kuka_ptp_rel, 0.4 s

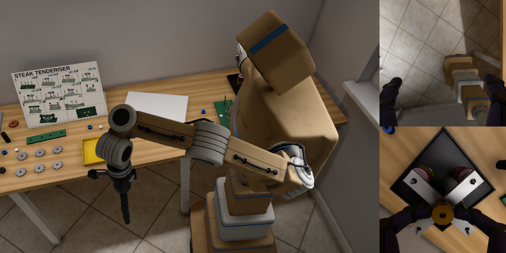R joints -19 35 133 54 -68 -98 -109, -139 -691 122, 0 0 -100, 60 80 0, 27, tips 0 -22 129, 0 21 130. L joints 129 1 -147 48 -83 64 -151, 481 256 489, 0 0 -100, 0 -100 0, 126, tips 0 75 146, 0 -74 147. Torso joints 660. Base. Camera 347 701 1336, -6 -63 -77, -100 8 1

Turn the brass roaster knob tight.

R: PTP_REL {A1 4.54, A2 -3.26, A3 -4.44, A4 8.36, A5 21.14, A6 -1.68, A7 30.05}
R: GRIP(12.2)
L: PTP_REL {A1 0.08, A2 0.09, A3 0.25, A4 0.14, A5 -0.14, A6 -0.21, A7 0.01}
